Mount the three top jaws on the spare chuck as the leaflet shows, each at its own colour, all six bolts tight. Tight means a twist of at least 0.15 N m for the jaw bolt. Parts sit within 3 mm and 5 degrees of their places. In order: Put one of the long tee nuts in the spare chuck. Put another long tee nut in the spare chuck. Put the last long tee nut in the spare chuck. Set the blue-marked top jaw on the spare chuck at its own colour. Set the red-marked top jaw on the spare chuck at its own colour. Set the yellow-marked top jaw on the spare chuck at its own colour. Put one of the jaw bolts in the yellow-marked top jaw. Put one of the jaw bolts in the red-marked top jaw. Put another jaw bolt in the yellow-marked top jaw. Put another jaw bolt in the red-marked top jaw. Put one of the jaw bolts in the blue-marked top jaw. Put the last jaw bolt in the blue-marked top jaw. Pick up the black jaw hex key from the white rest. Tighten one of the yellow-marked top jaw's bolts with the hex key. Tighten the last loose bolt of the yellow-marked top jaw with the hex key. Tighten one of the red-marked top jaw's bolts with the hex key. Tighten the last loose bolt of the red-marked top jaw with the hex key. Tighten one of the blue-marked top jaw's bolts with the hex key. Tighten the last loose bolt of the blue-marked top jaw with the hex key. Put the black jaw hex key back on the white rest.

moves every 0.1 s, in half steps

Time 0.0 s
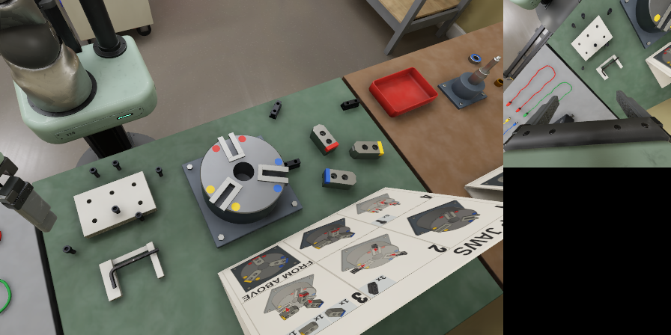C563 R434591276496599489598502483110e400528365

hold
B500505500
B500517500
B500532500
B501545500
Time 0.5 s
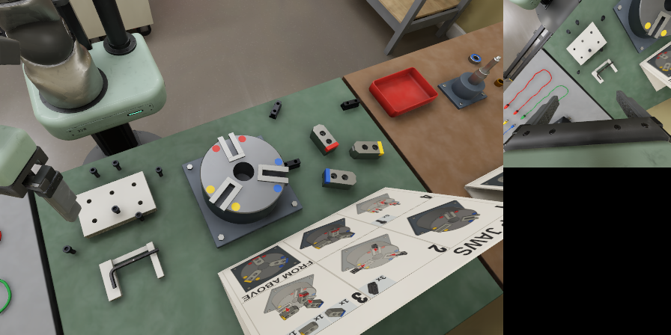C563 R442591280496599489598502483110e407528368

B501553500
B500554500
B501549500
B501538500
B500524500
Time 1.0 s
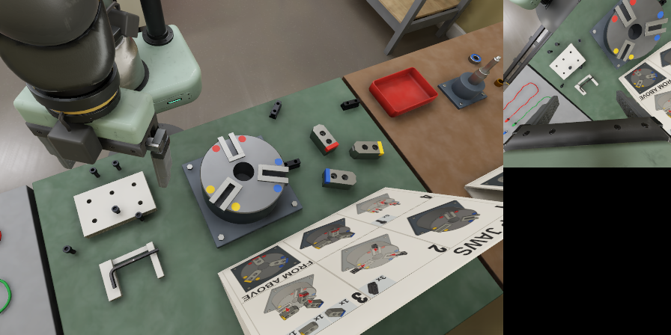C563 R466591292495599489598503483110e431528380

B500509500
hold
hold
hold
hold
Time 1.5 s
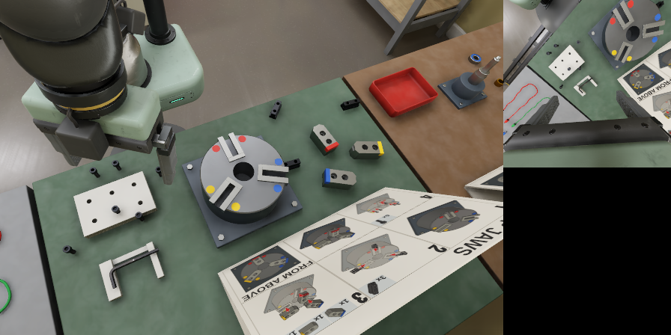C563 R467591292496599489598502483110e433528381

R503500500500500500460
R516506508499506498460
R536514518499512496460
R561524532496522491460
R584532542493530488460
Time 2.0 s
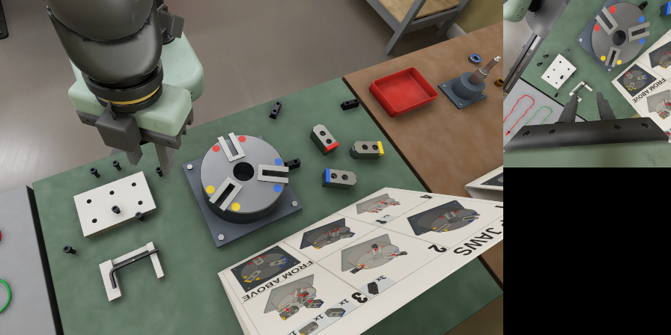C563 R477595297499599487595497470025e433528382

R597540550492534483500
R603546548493536478500
R603550551496536478500
R601552552500536480500
R601558549505538484500
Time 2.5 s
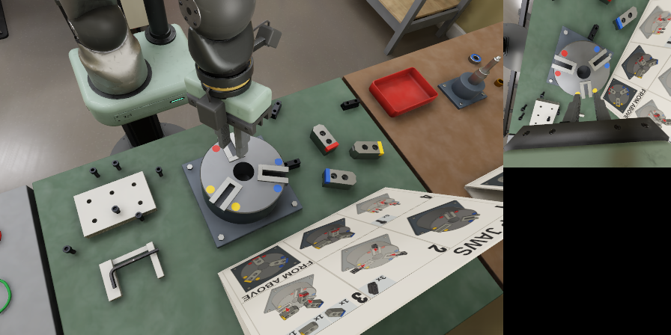C563 R505609311512598482577480440025e436528384

R597562547510538490500
R593568545515536496500
R589574543518538501500
R583584541518538507500
R572592536517538510500
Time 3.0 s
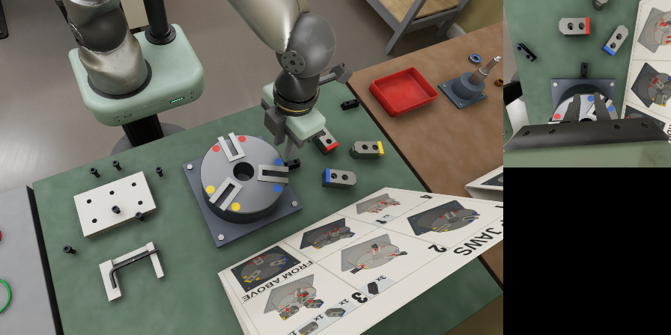C563 R530630324505600493551491414025e453533372

R552592526514534509500
R531586515512528506500
R516566508507518502500
R507544502503508500500
R500520500
